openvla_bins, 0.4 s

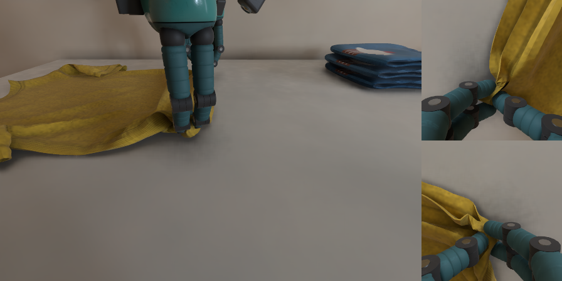R -27 -27 206, 0 80 60, 33 57 -76, 0, tips 0 -10 144, 12 0 146, -12 4 146. L -17 -184 416, -1 78 63, -93 22 -29, 0, tips 0 9 145, 12 -4 146, -12 -2 146. Base. Head 0 37. Camera 931, 0 -80 -60

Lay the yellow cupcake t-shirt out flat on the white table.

134 124 122 128 128 128 0 128 128 128 128 128 128 128 128 128 133 121 124 128 128 128 0 128 128 128 128 128 128 128 128 128 128 128 128 128 128
